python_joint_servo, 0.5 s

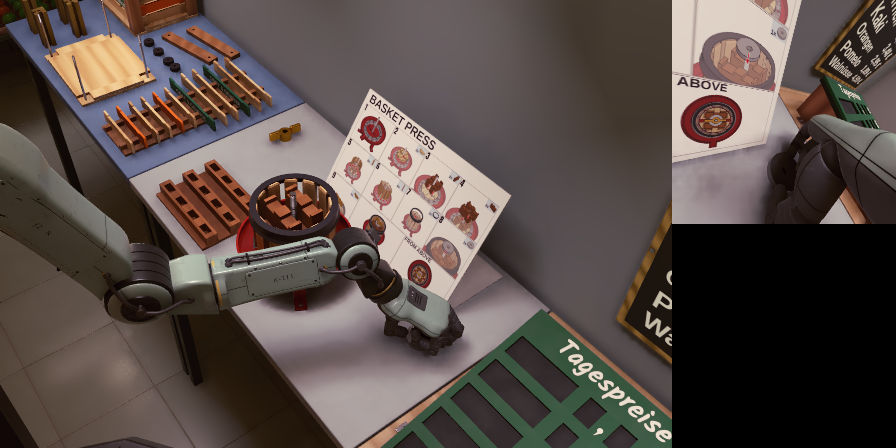R joints -2 19 73 -20 -59 34, 709 -26 -1, 1 0 -100, 89 -46 1, 29, tips 21 23 130, 22 89 131, 8 53 86, -13 48 76. Torso joints 763. Base. Camera 371 -740 1103, 17 68 -72, 97 -23 0
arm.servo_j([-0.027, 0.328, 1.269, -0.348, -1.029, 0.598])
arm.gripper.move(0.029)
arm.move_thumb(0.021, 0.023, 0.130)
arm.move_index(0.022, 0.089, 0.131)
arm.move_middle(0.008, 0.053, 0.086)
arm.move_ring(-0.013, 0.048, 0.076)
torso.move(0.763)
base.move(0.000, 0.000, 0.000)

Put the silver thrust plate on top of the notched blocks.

arm.servo_j([-0.029, 0.320, 1.378, -0.331, -1.126, 0.561])
arm.gripper.move(0.013)
arm.move_thumb(0.022, 0.031, 0.127)
arm.move_index(0.023, 0.082, 0.128)
arm.move_middle(0.008, 0.053, 0.079)
arm.move_ring(-0.013, 0.049, 0.070)
